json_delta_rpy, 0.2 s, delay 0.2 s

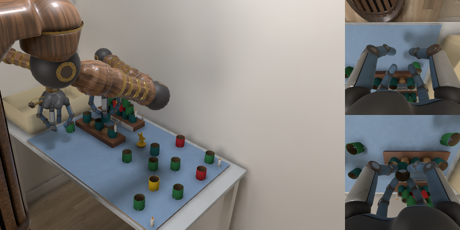R 570 147 171, -1 -1 -100, 71 70 -1, 41, tips 0 -30 178, 31 0 178, 0 30 178, -30 0 178. L 366 260 137, 0 0 -100, -70 71 0, 55, tips 0 37 178, 38 0 179, 0 -38 179, -37 0 179. Base. Camera -380 -985 1021, 69 52 -50, 63 -77 7

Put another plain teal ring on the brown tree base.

{"right": {"position": {"x": 0.2, "y": 1.2, "z": -15.5}, "grip": 0.13}}
